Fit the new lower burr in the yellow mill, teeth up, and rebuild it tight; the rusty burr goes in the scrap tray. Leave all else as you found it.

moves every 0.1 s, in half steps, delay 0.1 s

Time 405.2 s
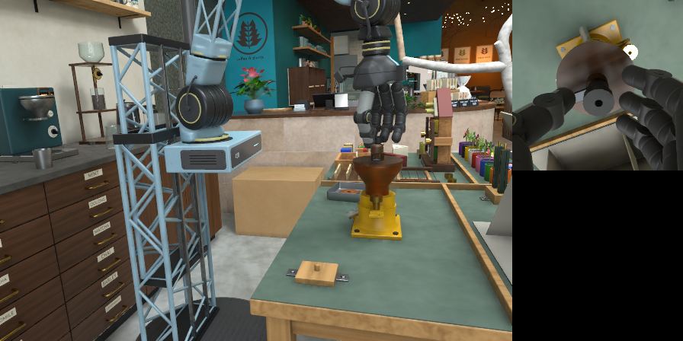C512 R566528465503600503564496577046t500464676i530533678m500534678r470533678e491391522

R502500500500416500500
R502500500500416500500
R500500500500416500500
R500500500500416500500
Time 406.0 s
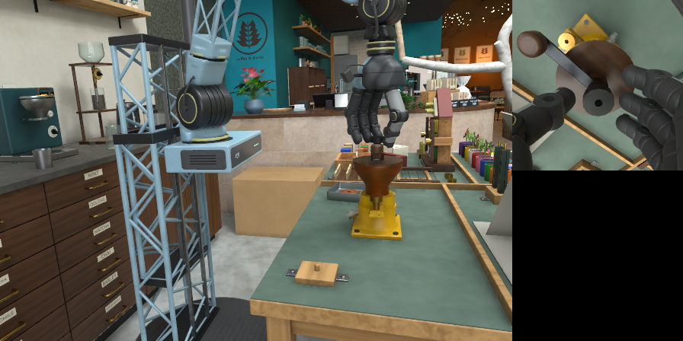C512 R567528465498600504462496592046t500464676i530533678m500534678r470533678e491392517

hold
Rt500502500i500499500m500498500r500499500
Rt500505500i500495500m500495500r500496500
Rt500509500i500492500m500492500r500492500
R500500500500502500500t500511500i500489500m500490500r500490500
R500500500500504500500t500502499i500499500m500499500r500499500
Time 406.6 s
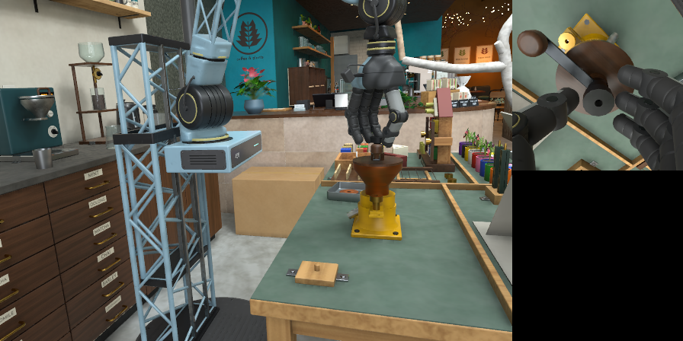C512 R567528465498600504462496592032t500471676i530526678m500527678r470527678e491392517

R500500500500504500500t500507498i500497499m500497499r500498499
R500500500500504500500t500513495i500495498m500493497r500496498
R500500500500510500500t500517494i500492497m500490497r500492498
R500498500500520500500
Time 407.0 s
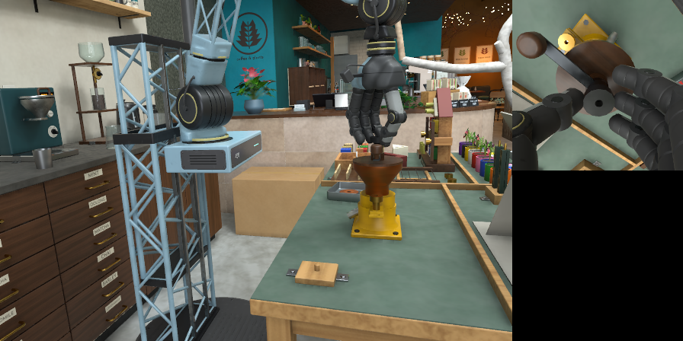C512 R567528465499600504466496594028t500475675i530520676m500527678r470522676e491392517

R498498502500546500500t500516495i500495499m500488497r500494499
R498498502500572500500i500496500m500486497
R499498504500586500500
R499498504500588500500t500515495i500497500m500484496r500498500
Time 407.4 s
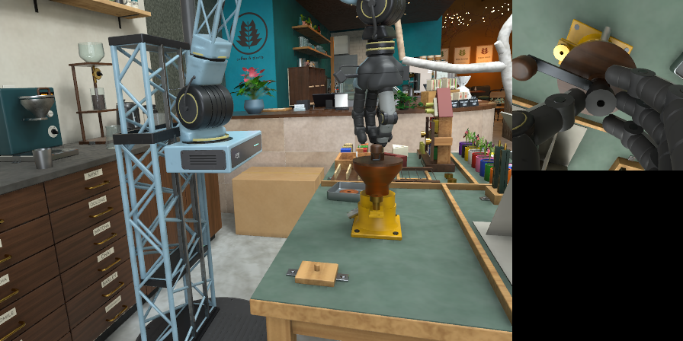C512 R567528465500600504511496599027t500477675i530515675m500527678r470517675e491391519

R499500504500588500500t500516495r500498500
R499500504500588500500t500516494r500498500
R501498504500588500500i500499500m500483496r500498500
R501498504500588500500
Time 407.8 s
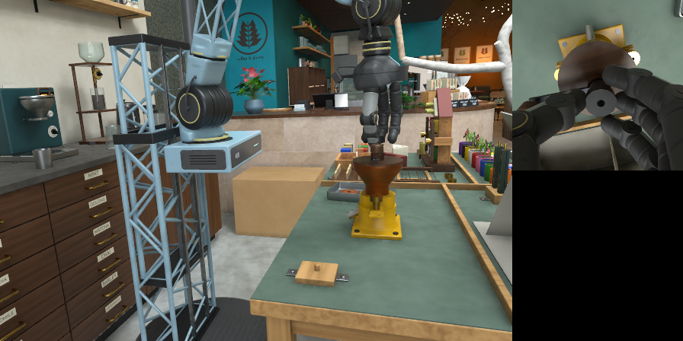C512 R566528465503600503562496578027t500477675i530513675m500528678r470515675e491391521

R501500504500586500500t500515495m500484496
R503500504500584500500t500513495i500501500r500501500
R503500504500584500500t500512496m500485496r500502501
R503500504500584500500t500511496i500502501m500486496r500503501
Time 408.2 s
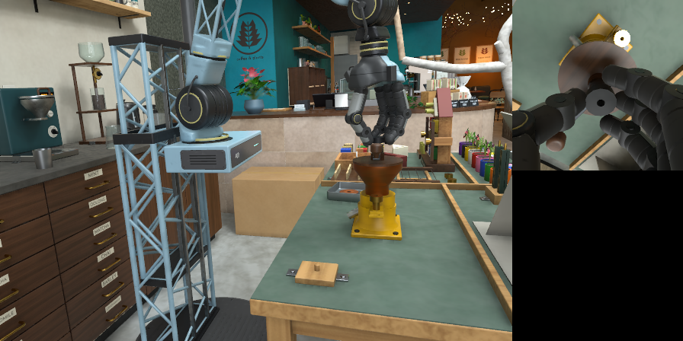C512 R566528465504600501598496519027t500477675i530514675m500527679r470515675e492390525

R503500504500584500500i500502501
R502500502500584500500t500511496e511500521
R504500501500584500500
R504500501500584500500
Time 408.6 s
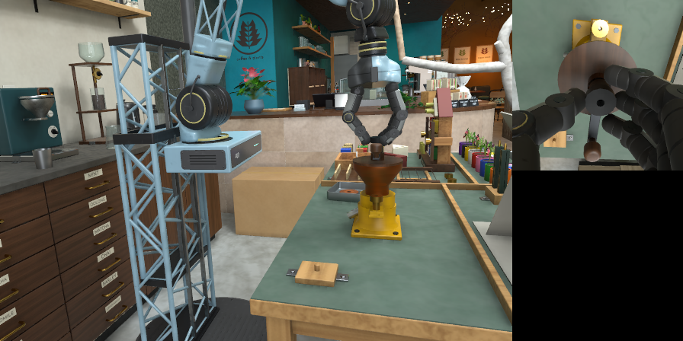C512 R566528466504600499591496459027t500476675i530515676m500527679r470517676e493390528

R502500500500584500500
R502500502500582500500t500513496r500499500
R504500499500582500500i500499500m500486496
R504500499500584500500m500485496
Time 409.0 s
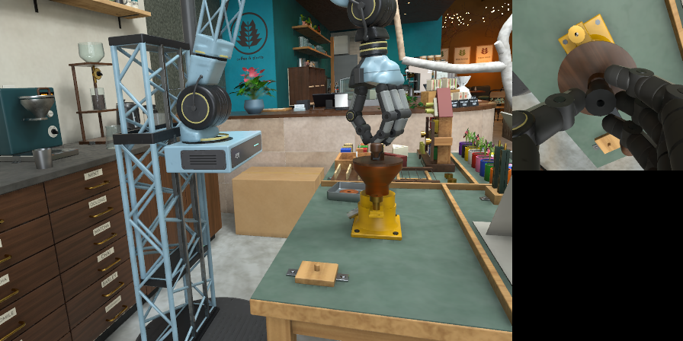C512 R566528466503600497551496414027t500476675i530515676m500527679r470516676e495390531

R502500500500584500500
R502500498500586500500t500512496m500486496
R502500498500586500500t500511496i500501500m500487496r500501500
R502500498500586500500t500510496
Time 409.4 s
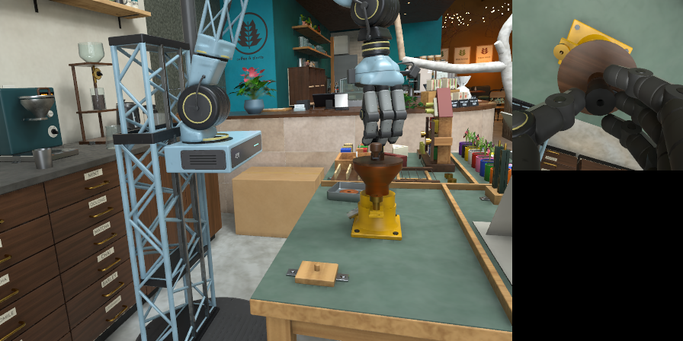C512 R567528466500600496499496400027t500476676i530514676m500527679r470516676e497391533

R502500498500588500500t500509497i500502500
R502500498500588502500m500487497r500501500
R500500498500586502500t500511496i500499500
R500500498500586500500t500513496m500486496r500499500
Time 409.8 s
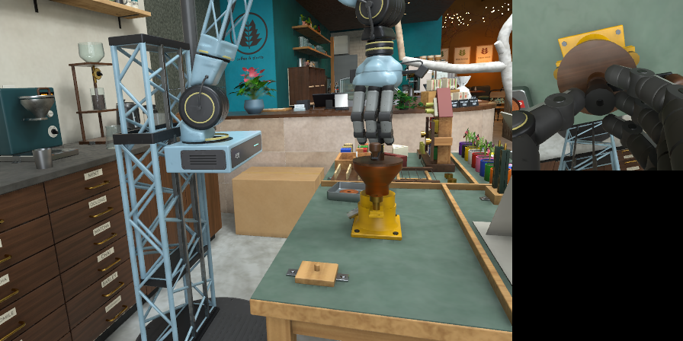C512 R567528466497600497439496421028t500476676i530516676m500527679r470517676e502392536

R500500498500588500500m500485496
R501500496500588500500
R501500494500588500500t500512496m500486496
R498500498500588500500t500510496i500501500m500488496r500501500
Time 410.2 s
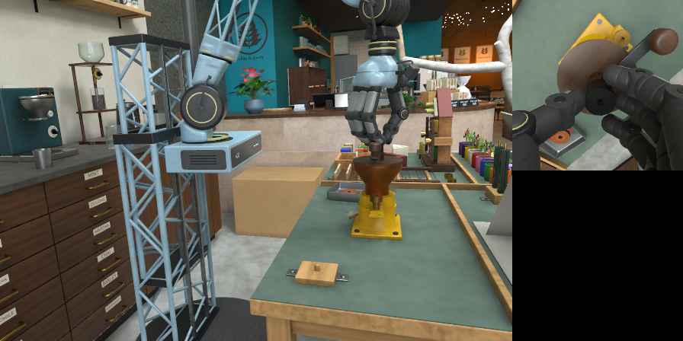C512 R567528466496600499402496480027t500476676i530515676m500527679r470516676e508394539

R498500498500572500500t500509497i500502500r500502500
R497500494500538500500t500508498
Rt500509497
Rt500511496i500499500m500487496r500499500
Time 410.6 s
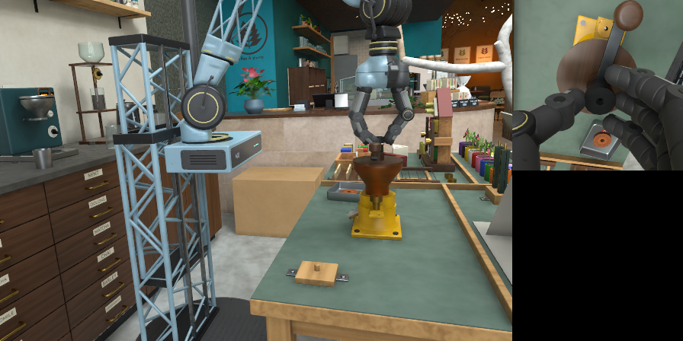C512 R567528466496600501401496513028t500476676i530516676m500527679r470518676e510395541

Rt500513496
Rt500507498i500499500m500492498r500499500
R498500498500498500500t500501500i500501500m500499500r500501500
R498500498500496500500t500499500m500501500
R498500498500494500500t500499500i500502500r500502500
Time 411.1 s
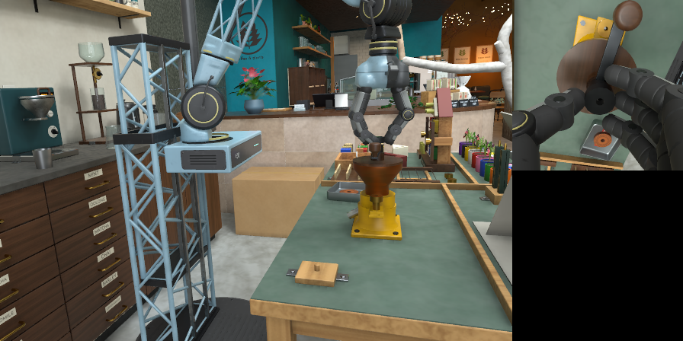C512 R567528466496600501401496512030t500475676i530516676m500528679r470518676e510395541

R498500500500486500500t500499500i500502500m500501500r500502500
R498500500498470500500t500499500i500503500m500501500r500503500
R498500502498452500500t500496499i500505500m500504499r500505500
R500500502500436500500t500491499i500512501m500507499r500510501
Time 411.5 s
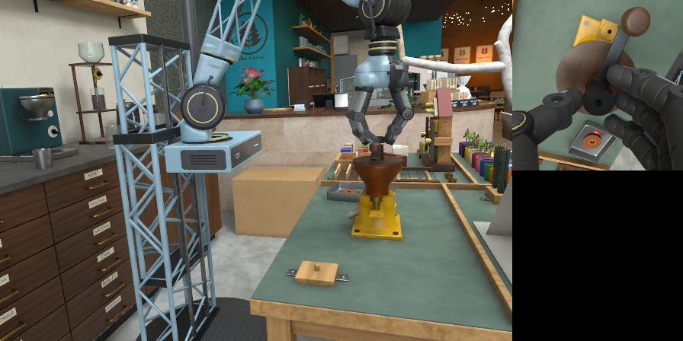C512 R567528465496600499400496497033t500473676i530518676m500529679r470520676e509395540

R500500502500426500500t500489499i500513501r500511501
R498500500500422500500t500493500i500511502r500509502
R498500502500436500500t500498500i500506501m500501500r500506501
R500500502500466500500m500499500
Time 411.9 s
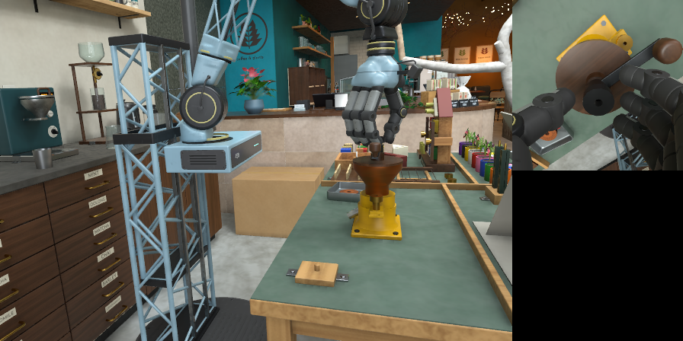C512 R567528466497600497416496446048t500464676i530531678m500535678r470531678e505393538

hold
Ri500501500
Rm500499500
Rt500502500i500497500m500497500r500497500
R500500500500502500500t500506500i500493500m500494500r500494500
Rt500509500i500490500m500491500r500490500
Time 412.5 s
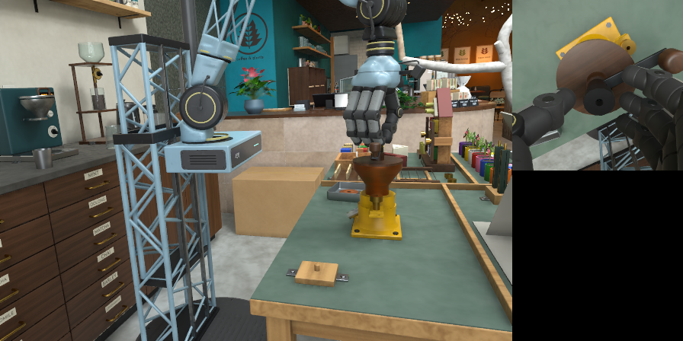C512 R567528466497600497421496439044t500465676i530532678m500533678r470532678e504393537

R500500500500502500500t500511500i500490500m500489500r500490500
R500498500500506500500t500504499i500498499m500497499r500498499
R500498500500508500500t500509497i500497499m500495498r500497499
R502500500500510500500t500516493i500494497m500490496r500494497
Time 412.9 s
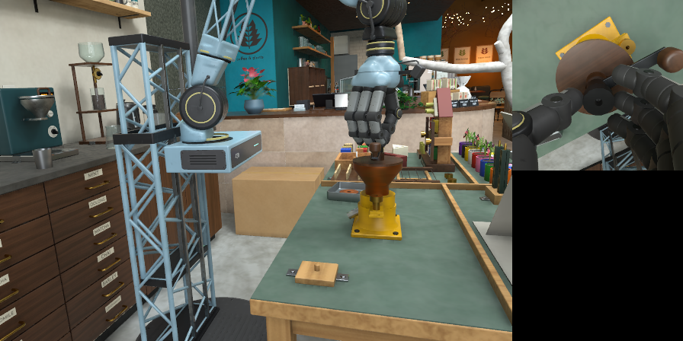C512 R567528466497600497419496441031t500473676i530523678m500527679r470523678e504393537

R500500500500510500500t500519492i500492497m500488496r500492497
R500498498500520500500t500520493i500491498m500484496r500490498
R497498496500540500500t500518494i500494499r500494499
R497498496500556500500i500496499m500482495r500496499
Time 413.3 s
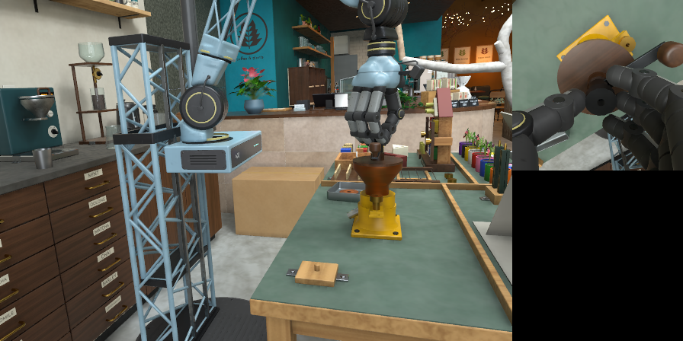C512 R567528466496600498412496452027t500477674i530515675m500528678r470515675e506394538

R497498496500562500500t500518493i500496499m500480494r500497499
R495500497500564500500t500518493
R495500497500564500500i500498500r500498500
R496500499500552500500
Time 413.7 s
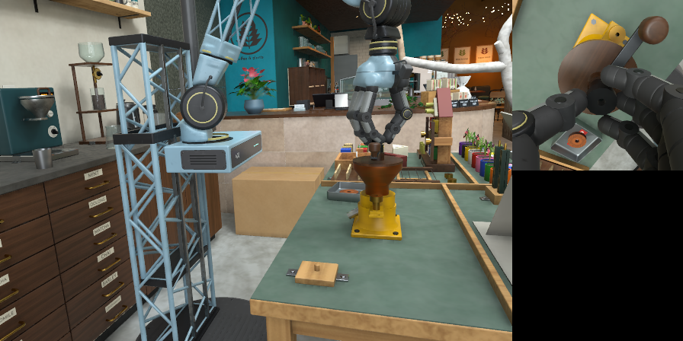C512 R568528466496600500400496494027t500478674i530511674m500528679r470511674e509395540

R495500495500528500500
Rm500479494
R493500493500504500500t500517494m500480494
Rt500516494i500501500r500501500
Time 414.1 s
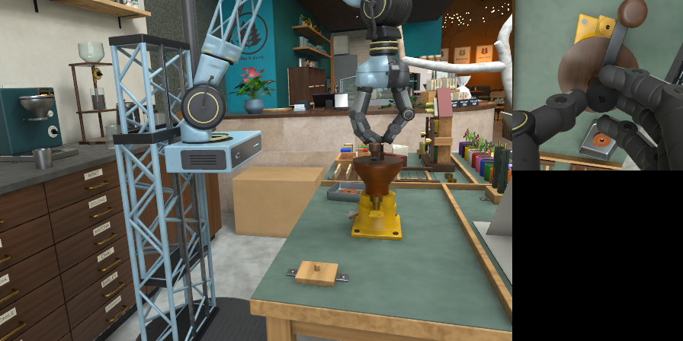C512 R568528466496600501401496512026t500478674i530510674m500528679r470511674e510395541

Rt500509497m500489497
Rt500501500i500500501m500499500r500499500
Rt500500499i500501500m500501500r500501500
Rt500500499
Rt500501499i500501500m500501500r500502500
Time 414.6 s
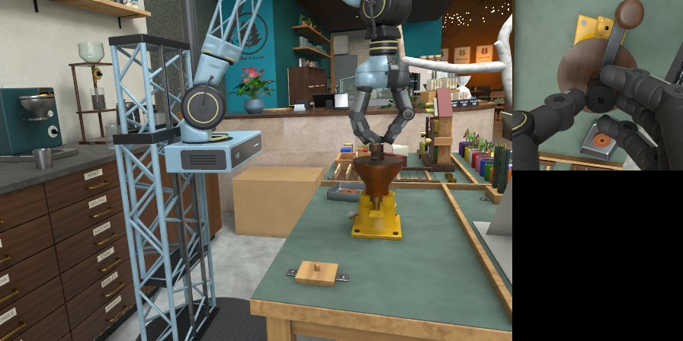C512 R567528466496600500401496512030t500475675i530511674m500528679r470511674e510395541

Rt500501499i500502500m500502500r500502500
R498494498t500498499i500505500m500505499r500505500
R498478498t500491500i500515502m500507499r500515502
R496464501t500486500i500520503m500509499r500519503
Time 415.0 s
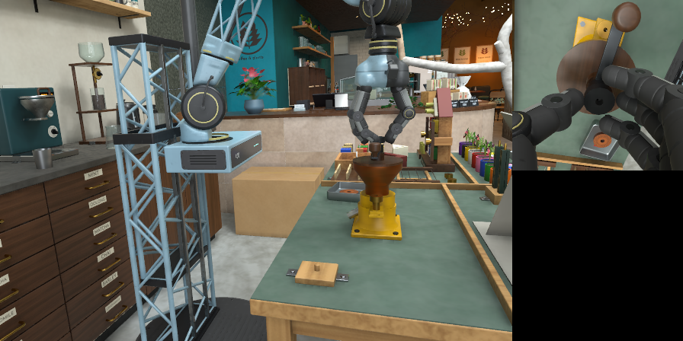C512 R567526465496600500401496513037t500472674i530517675m500533678r470517675e509395541

R495460505t500484501i500521503m500510500r500520503
R489460510t500486501i500518502m500510500r500518502
R478460517t500488501i500515501m500511500r500515501
R465454525t500488501i500514501m500511500r500514501
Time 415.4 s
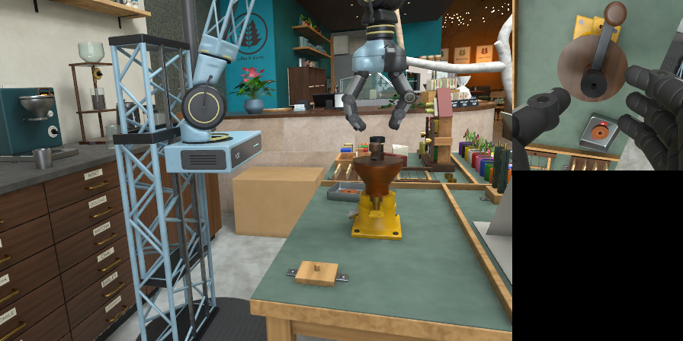C512 R565517467496600500401496513066t500455675i530540678m500545678r470540678e500391542

R456450534t500488500i500513500m500512500r500513500
R451448537t500488500i500512500m500512500r500512500
R451450537t500488500i500512500m500512500r500512500
R456454532i500509500r500509500
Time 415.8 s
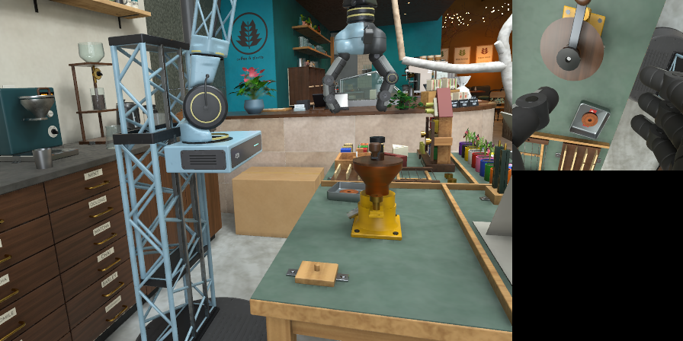C512 R556508474496600500401496513090t500444676i530553678m500557678r470553678e485387543

R463460525t500495500m500503500
R474472520
R487488510m500498500
hold
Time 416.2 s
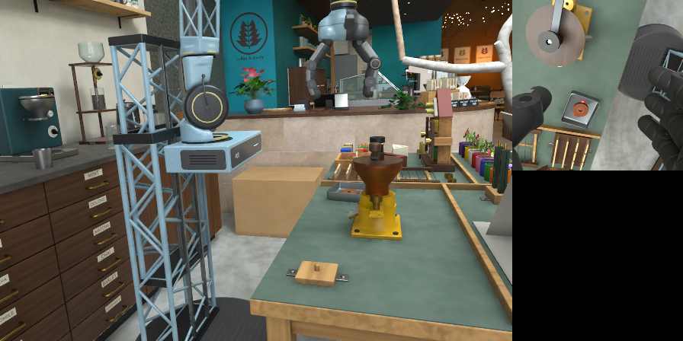C512 R549500479496600500401496513101t500438676i530560678m500562678r470560678e465384540

hold
hold
hold
hold
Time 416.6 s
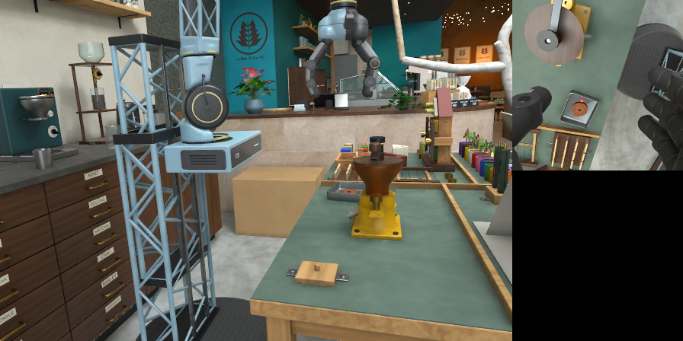C512 R549500479496600500401496513100t500438676i530560678m500561678r470560678e466384540

hold
hold
hold
hold
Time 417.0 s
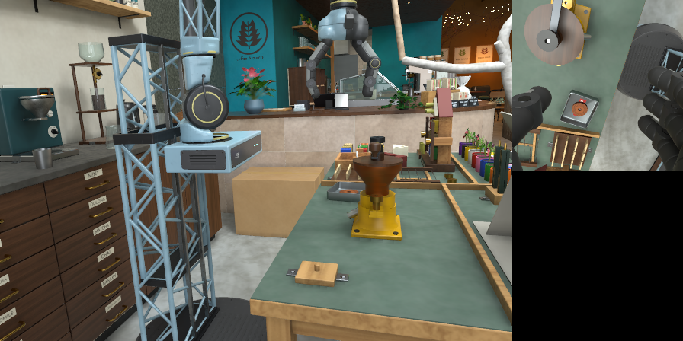C512 R549500479496600500401496513100t500438676i530560678m500561678r470560678e466384540

hold
hold
hold
hold
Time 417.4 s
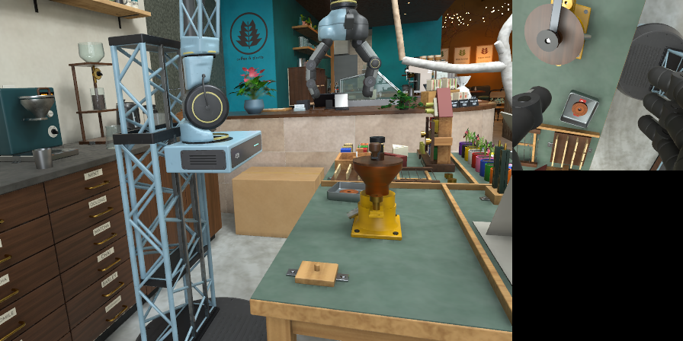C512 R549500479496600500401496513100t500438676i530560678m500561678r470560678e466384540

done
